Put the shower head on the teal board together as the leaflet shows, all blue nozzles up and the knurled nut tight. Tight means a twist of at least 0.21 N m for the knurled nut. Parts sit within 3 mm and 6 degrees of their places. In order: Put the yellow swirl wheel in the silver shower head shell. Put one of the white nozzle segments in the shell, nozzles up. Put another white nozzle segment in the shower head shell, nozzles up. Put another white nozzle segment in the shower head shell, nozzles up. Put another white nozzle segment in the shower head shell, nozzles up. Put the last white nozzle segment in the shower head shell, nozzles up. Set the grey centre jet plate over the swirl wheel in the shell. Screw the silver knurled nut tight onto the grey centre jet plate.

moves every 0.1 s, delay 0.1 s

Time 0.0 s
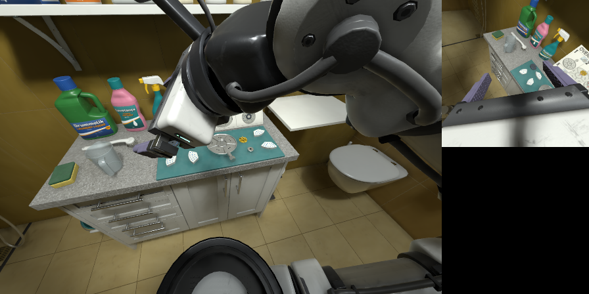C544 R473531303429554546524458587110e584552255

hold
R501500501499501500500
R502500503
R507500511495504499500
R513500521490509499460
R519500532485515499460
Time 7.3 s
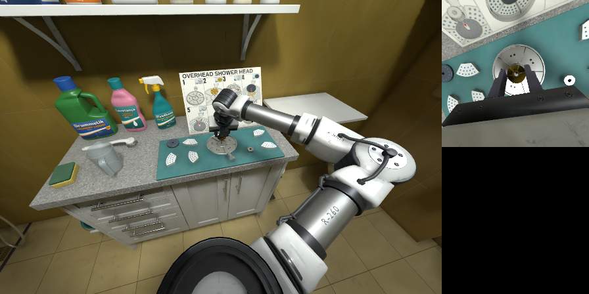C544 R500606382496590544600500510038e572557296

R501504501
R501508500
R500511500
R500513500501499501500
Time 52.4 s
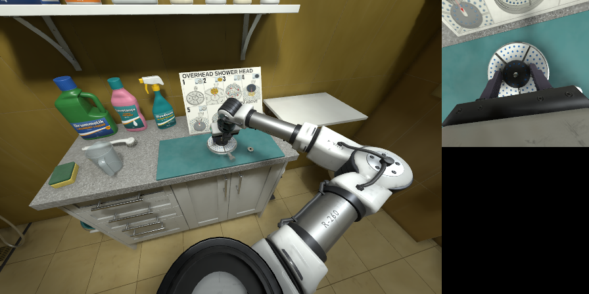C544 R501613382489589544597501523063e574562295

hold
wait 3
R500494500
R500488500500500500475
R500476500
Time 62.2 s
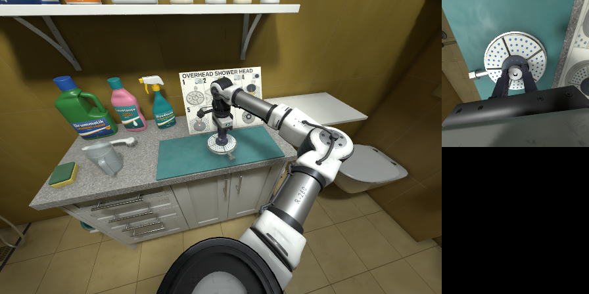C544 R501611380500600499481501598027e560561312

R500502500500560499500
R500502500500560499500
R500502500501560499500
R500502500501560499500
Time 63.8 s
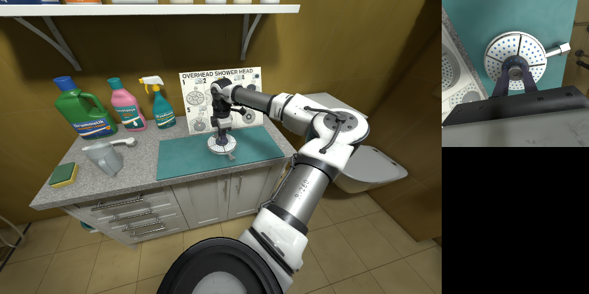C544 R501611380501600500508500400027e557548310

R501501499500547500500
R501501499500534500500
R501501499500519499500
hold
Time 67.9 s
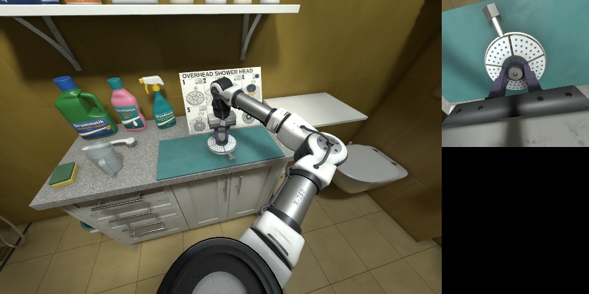C544 R501611380501600499407500462036e560567313

R500500500500489500500
R500500500500497500500
hold
R500500500500500500464
hold
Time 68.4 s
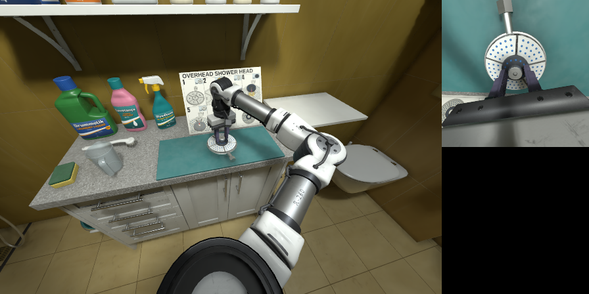C544 R501611380501600499412500453036e560567314

hold
hold
hold
hold
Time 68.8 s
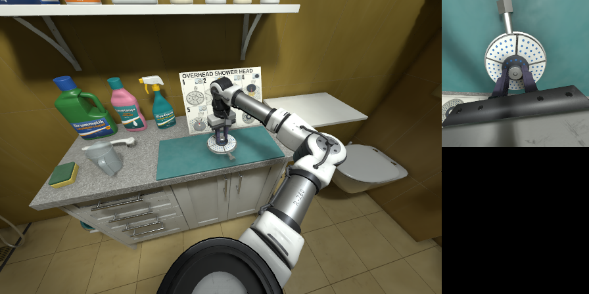C544 R501611380501600499412500453027e560567314

R500500500500506500500
R500500500500515500500
R500500500500530500500
R500500500501545500500
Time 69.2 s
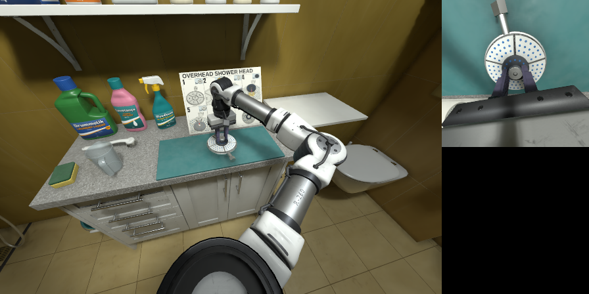C544 R501611380501600499404500472027e560567313

R500500500501555499500
R500500500501558499500
R500500500500559500500
R500500500500559500500
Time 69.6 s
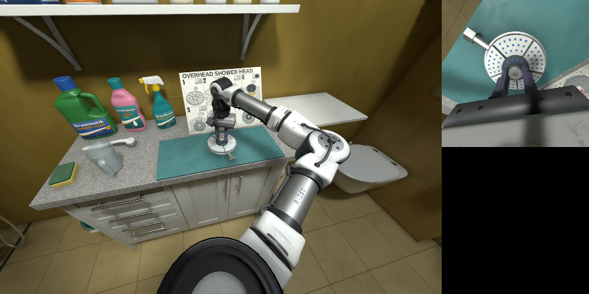C544 R501611380501600499412501547027e560564313

R500500500501559499500
R500500500501559499500
R500500500500559500500
R500501500500559500500
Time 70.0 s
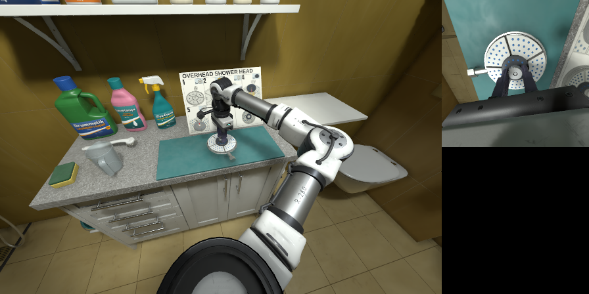C544 R501611380500600499473501596027e560561312

R500501500501559499500
R500501500501559499500
R500501500500559499500
R500501500500559499500
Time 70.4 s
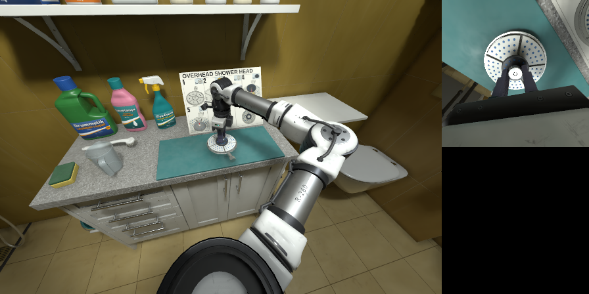C544 R501611380500600499551501586027e559557312

R500501500501559499500
R500501499501559499500
R501501499501559499500
R501501499500559499500
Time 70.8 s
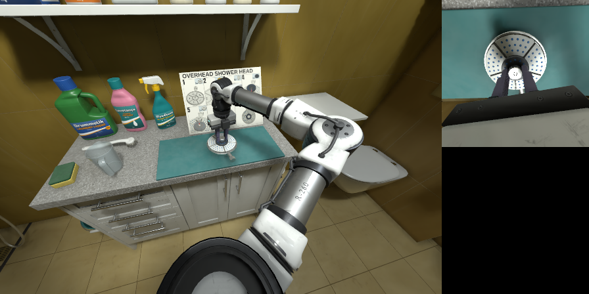C544 R501611380500600499598500522027e558552310

R501501499500559499500
R500501499500559499500
R500501499500559499500e499499500
R500501499500559499500e500504502
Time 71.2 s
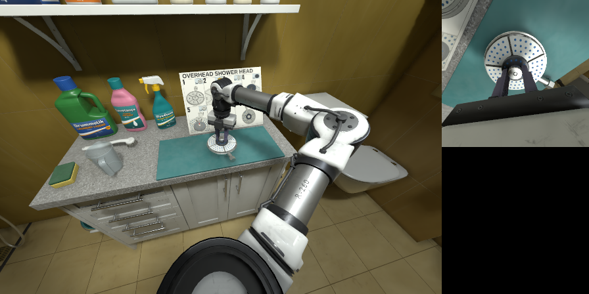C544 R501611380500600500583500444027e557548310

R501501499500559499500
R500501499500559499500e500501501
R500501499500553499500e500504502
R500501499500541499500
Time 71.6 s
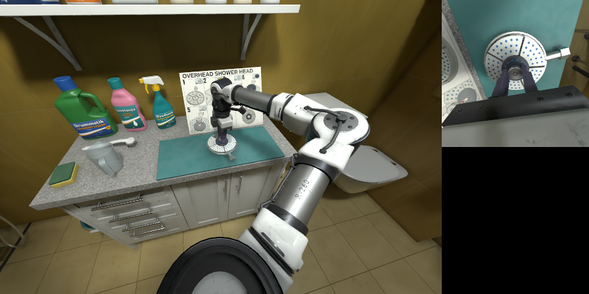C544 R501611380500600500519500402027e558550310

R501501499499525500500
R501501499499511500500
hold
hold
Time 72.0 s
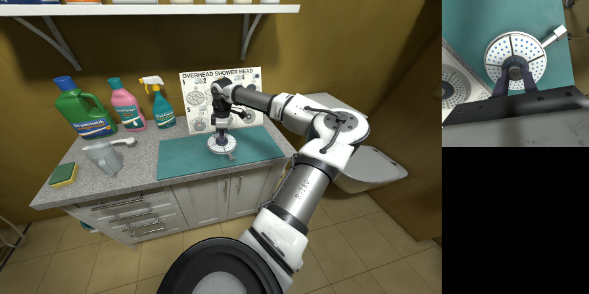C544 R501611380500600500496500400027e557549310

R500501499500500499510
R500501499500500499509
hold
R501501499499499500500
hold
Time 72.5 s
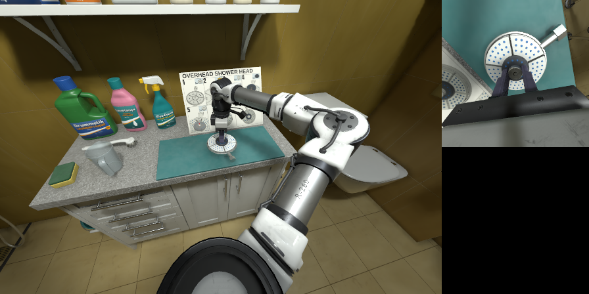C544 R501611380501600500495500400030e557549310

R500500500
R499500501500498500500
R500500501500490500500
R500500500500479500500
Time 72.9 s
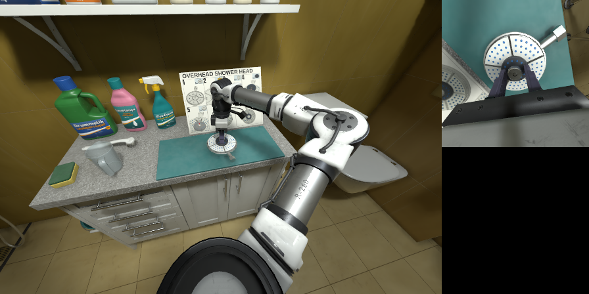C544 R501612380501600499498499400036e557549310

R500499500500462500500
R500499500500449501500
R500500500499443501500
R500501500499442500500
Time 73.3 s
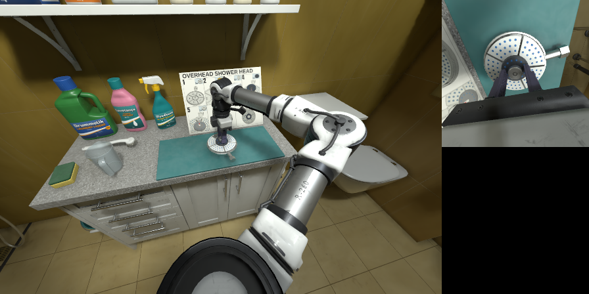C544 R501611380500600499550499414036e559553311

R499500500500441500500
R500500500500441501500
R500500500500441501500
R500500500499441501500
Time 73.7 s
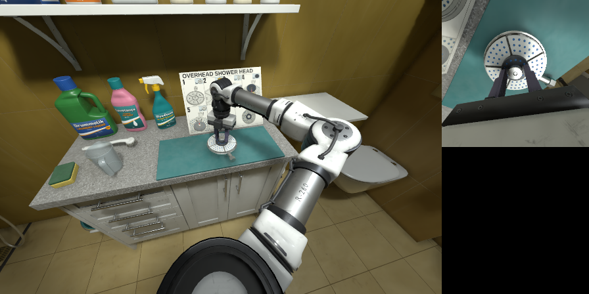C544 R501611380500600499597499477036e559557311

R500500500500441500500
R500500500500441500500
R500500500500441500500
R500500500499441500500e500512503
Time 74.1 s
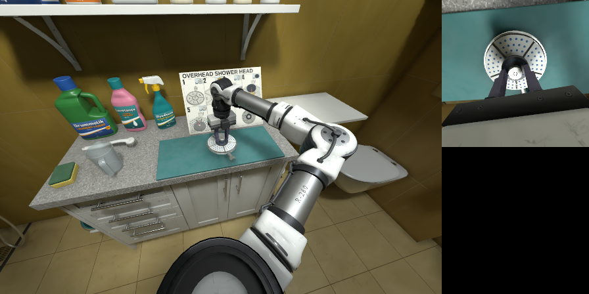C544 R501612380501600499584500555036e560560312

R500500500499441501500
R500501500499441501500
R500499501500441501500
R500500500500441500500
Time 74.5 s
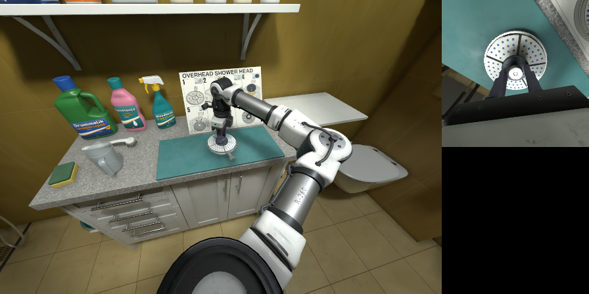C544 R501611380500600499518501598036e560564313

R500500500500441500500
R500500500499441500500
R499500500499441500500
R499500500499441501500
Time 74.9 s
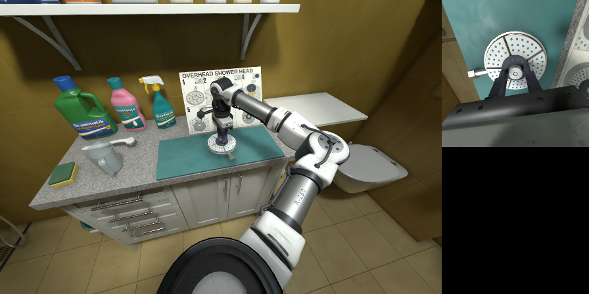C544 R501611380501600499441501581036e560566313

R500500500500441501500
R500500500500441500500
R500500500500441500500
R500500500499443500500
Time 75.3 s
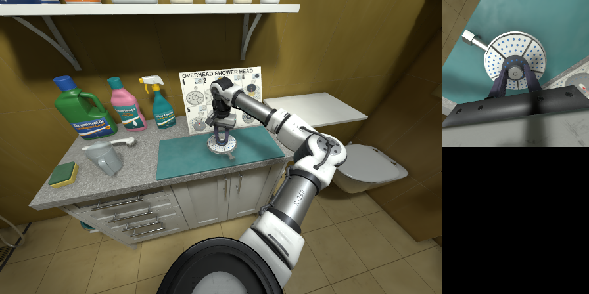C544 R501611380501600500401501512036e560568314

R500500500499453500500
R500500500500466500500
R500500500500482500500
hold
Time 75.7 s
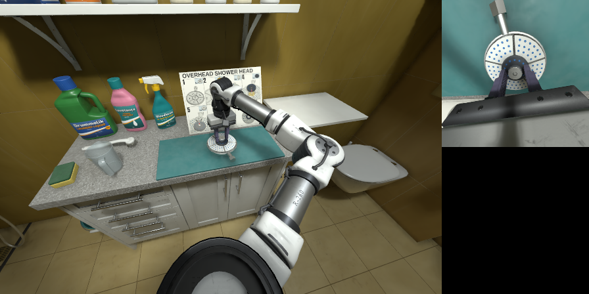C544 R501611380501600499411500455036e560569314

hold
R500500500500500500464
hold
hold
hold
